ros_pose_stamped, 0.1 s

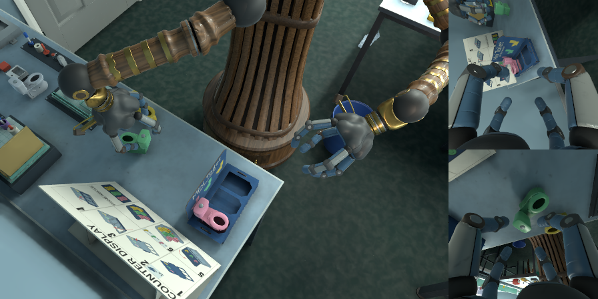R 684 -261 130, -22 22 -95, -97 -7 21, 86, tips 0 -53 179, 53 0 179, 0 53 179, -52 0 179. L 650 234 170, 45 -69 -57, -84 -11 -53, 86, tips 0 53 179, 53 0 179, 0 -53 179, -53 0 179. Camera 1127 120 1007, -46 -12 -88, -29 96 2
right_pose: {position: {x: 0.6837, y: -0.2610, z: 0.1300}, orientation: {x: -0.715, y: 0.681, z: 0.159, w: 0.002}}
right_gripper: {position: 0.0862}
right_thumb: {thumb_x: 0.0000, thumb_y: -0.0527, thumb_z: 0.1790}
right_index: {index_x: 0.0527, index_y: 0.0000, index_z: 0.1786}
right_middle: {middle_x: 0.0000, middle_y: 0.0531, middle_z: 0.1788}
right_ring: {ring_x: -0.0523, ring_y: -0.0001, ring_z: 0.1788}
left_pose: {position: {x: 0.6499, y: 0.2342, z: 0.1704}, orientation: {x: 0.586, y: -0.664, z: 0.459, w: 0.069}}
left_gripper: {position: 0.0859}
left_thumb: {thumb_x: 0.0000, thumb_y: 0.0528, thumb_z: 0.1788}
left_index: {index_x: 0.0528, index_y: 0.0004, index_z: 0.1785}
left_middle: {middle_x: -0.0001, middle_y: -0.0527, middle_z: 0.1788}
left_ring: {ring_x: -0.0526, ring_y: 0.0000, ring_z: 0.1787}

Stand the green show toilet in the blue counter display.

right_pose: {position: {x: 0.6836, y: -0.2586, z: 0.1170}, orientation: {x: -0.715, y: 0.681, z: 0.159, w: 0.003}}
right_gripper: {position: 0.0746}
right_thumb: {thumb_x: 0.0000, thumb_y: -0.0437, thumb_z: 0.1790}
right_index: {index_x: 0.0447, index_y: 0.0000, index_z: 0.1786}
right_middle: {middle_x: 0.0000, middle_y: 0.0451, middle_z: 0.1788}
right_ring: {ring_x: -0.0443, ring_y: 0.0000, ring_z: 0.1788}
left_pose: {position: {x: 0.6498, y: 0.2338, z: 0.1704}, orientation: {x: 0.586, y: -0.664, z: 0.459, w: 0.069}}
left_thumb: {thumb_x: 0.0000, thumb_y: 0.0534, thumb_z: 0.1783}
left_index: {index_x: 0.0532, index_y: 0.0004, index_z: 0.1786}
left_middle: {middle_x: -0.0001, middle_y: -0.0531, middle_z: 0.1789}
left_ring: {ring_x: -0.0530, ring_y: 0.0000, ring_z: 0.1789}
